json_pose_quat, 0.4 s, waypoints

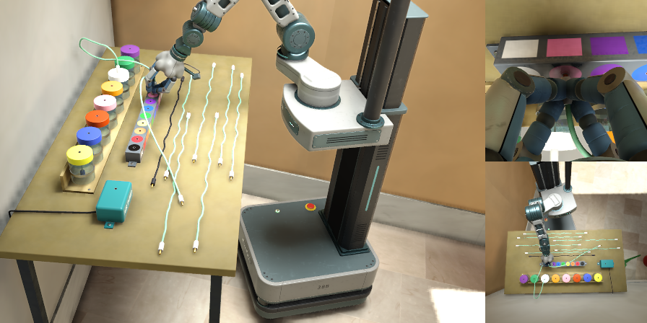R 583 -228 69, 50 -17 -85, 80 47 38, 6, tips 0 -8 154, 8 0 154, 0 17 158, -15 0 157. Base. Camera 729 1456 1049, -22 -76 -61, -97 23 6
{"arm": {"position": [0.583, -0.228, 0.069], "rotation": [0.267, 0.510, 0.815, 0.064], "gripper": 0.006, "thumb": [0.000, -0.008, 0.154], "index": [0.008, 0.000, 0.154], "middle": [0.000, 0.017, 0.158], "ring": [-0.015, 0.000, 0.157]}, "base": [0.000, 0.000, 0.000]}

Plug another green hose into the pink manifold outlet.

{"arm": {"position": [0.577, -0.233, 0.063], "rotation": [0.251, 0.513, 0.819, 0.055], "gripper": 0.001, "thumb": [0.000, 0.013, 0.139], "index": [-0.025, 0.000, 0.126], "middle": [0.000, -0.026, 0.124], "ring": [0.027, 0.000, 0.123]}}
